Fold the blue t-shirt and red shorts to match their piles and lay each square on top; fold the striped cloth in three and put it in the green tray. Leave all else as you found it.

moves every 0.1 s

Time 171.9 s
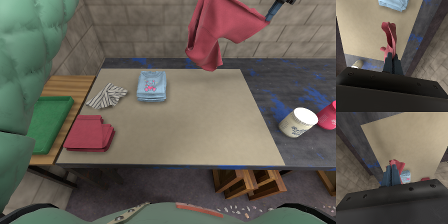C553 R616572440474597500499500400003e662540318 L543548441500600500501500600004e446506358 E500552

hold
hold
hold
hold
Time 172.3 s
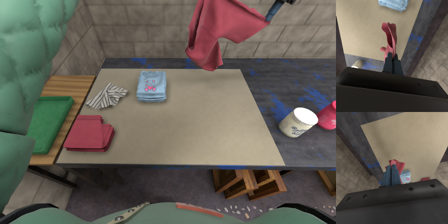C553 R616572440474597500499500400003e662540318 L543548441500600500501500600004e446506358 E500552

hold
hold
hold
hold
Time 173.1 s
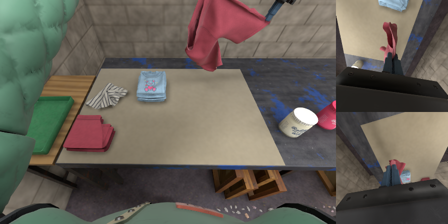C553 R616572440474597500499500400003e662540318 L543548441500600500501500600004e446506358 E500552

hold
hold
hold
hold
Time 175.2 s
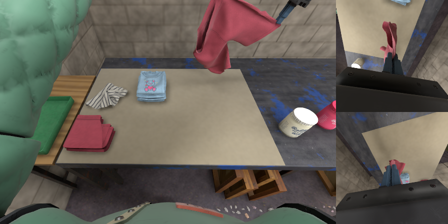C553 R628573435474597500499500400003e667540312 L556550436500600500501500600004e454506357 E500552

R525502488 L523501488e534508497
R526502488 L524502488
R527502487e503500497 L525501488
R527501487 L525502487
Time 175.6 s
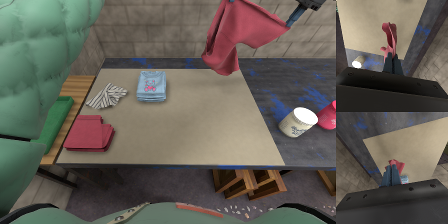C553 R639575431474597500500500400003e671541306 L566551432500600500501500600004e462506356 E500552

R528501487 L526502487
R528502487 L526502487
R528502487 L526502487e540511493
R528502487 L525502487e540510492
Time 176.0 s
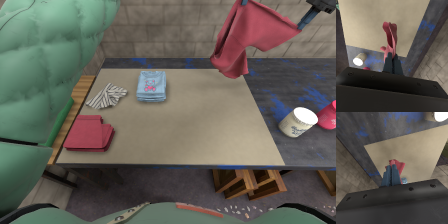C553 R650576427474597501499500400003e674542301 L578553428500600500501500600004e472508354 E500552

R527502487 L525501487e540511491
R526503488 L525502487
R525502489 L523501488
R524501489 L522502489
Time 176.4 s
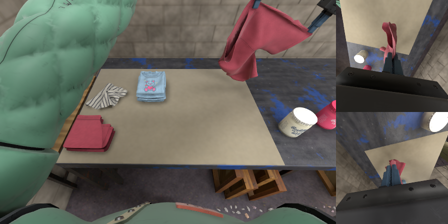C553 R661578423474597500499500400003e677543296 L588554423500600500501500600004e481509352 E500552

R521500490 L519501490
R520501490 L518501490
R517500491 L515500491
R515500492 L513501491
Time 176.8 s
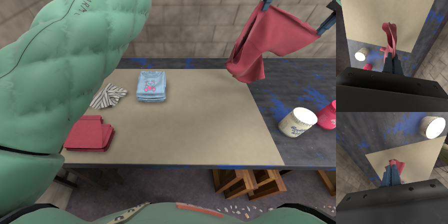C553 R669579419474597500499500400003e678544293 L596555420500600500501500600004e489512349 E500552

R512500493 L510500493
R510500494 L508500494
R508499495 L505499494
R505499496 L502499496
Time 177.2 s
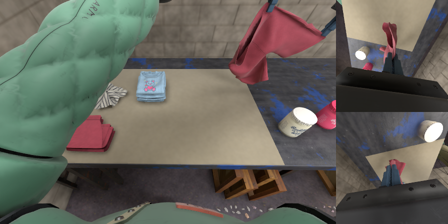C553 R673579418474597500499500400003e679545291 L600556419500600500501500600004e493513348 E500552

R502499497
L498499498
hold
hold
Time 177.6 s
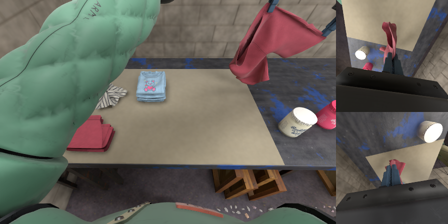C553 R673579418474597500499500400003e679545291 L601556419500600500501500600004e494513348 E500552

R500498498
hold
hold
hold
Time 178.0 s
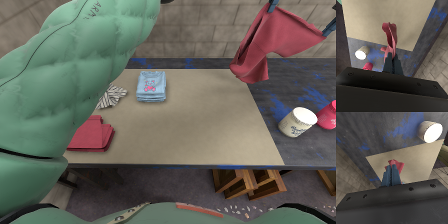C553 R673579418474597500499500400003e679545291 L601556419500600500501500600004e494513348 E500552

hold
hold
hold
hold
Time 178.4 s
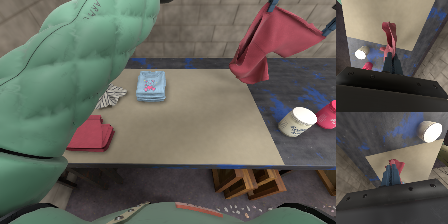C553 R673579418474597500499500400003e679545291 L601556419500600500501500600004e494513348 E500552

R499505498e495500511 L497504497
R499511498 L497511496
R500515497 L497515496
R499515497500500499500 L497515497
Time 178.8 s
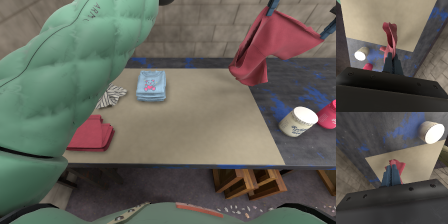C553 R673583417474597500499500400003e680544290 L601560418500600500501500600004e493514348 E500552

R499517496 L497516497
R499516496 L497516496
R498516495501501499500 L496516495501500500500
R497515495 L495516495502500500500
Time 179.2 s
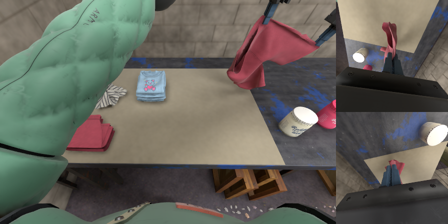C553 R673591416475597501499501400003e681547288 L601567417500600501501499600004e491517351 E500552

R495514494502500499500 L493516494
R492515493502500499500 L491515493502500500500
R489515492502500499500 L487515493502499500500e494508505
R486514491502501499500 L484515492503500500500
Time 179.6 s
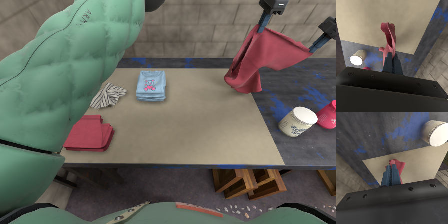C553 R670598414475597503499503400003e682550284 L597575415500600504501496600004e484520354 E500552

R483514490503501499500 L480516492503500500500
R480515489503500499500 L478517491502500500500
R477514489503500499500 L475516490502500500500
R476514488503500499500 L473516489502500500500e479506507
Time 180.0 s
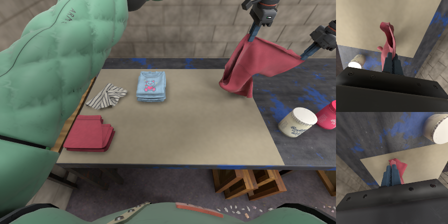C553 R662605410477597507498507400003e685551279 L589583412500600507501493600004e472520358 E500552

R474514486503501499500 L471517488503500500500e478505507
R473514485503501499500 L471516488503500500500e477505506
R473514484502500499500 L471516487502500500500e478507506
R473515484502500499500 L470517487502499500500e479508506
